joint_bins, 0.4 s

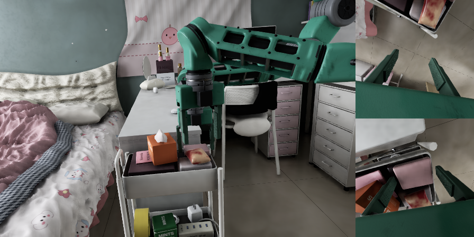R joints -4 -24 49 64 146 108 60, 411 -204 698, 0 0 -100, -100 1 0, 100. L joints -30 -5 42 67 47 -131 -2, 420 -10 806, 0 0 -100, -98 -18 0, 76. Torso joints 280. Base. Camera 509 582 1033, -5 -96 -28, -100 7 -7

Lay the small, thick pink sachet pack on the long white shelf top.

128 129 127 127 129 127 129 189 128 128 128 128 128 128 128 186 128 128 128 128
